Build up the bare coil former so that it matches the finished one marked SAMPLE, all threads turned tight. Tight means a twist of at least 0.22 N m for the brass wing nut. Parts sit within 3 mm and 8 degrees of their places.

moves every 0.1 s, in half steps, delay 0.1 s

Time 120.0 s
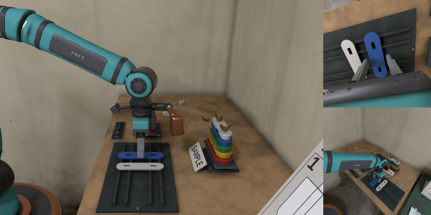C519 R488609453500600500495500600051

R498514500
hold
hold
R498498500500500498478
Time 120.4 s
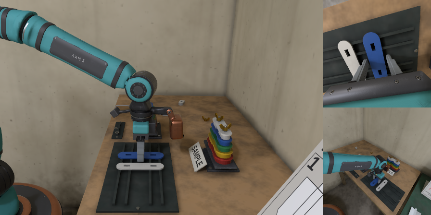C519 R488611453500600500495500600051

hold
hold
hold
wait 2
R498484502
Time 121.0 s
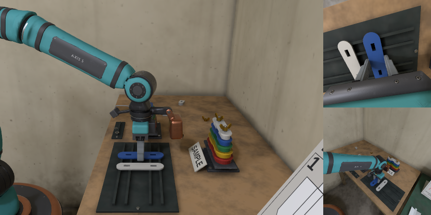C519 R488611453500600500495500600040

R498468502500502500500
R500444508500514500500
R499426518500530500500
R501410538500552500500
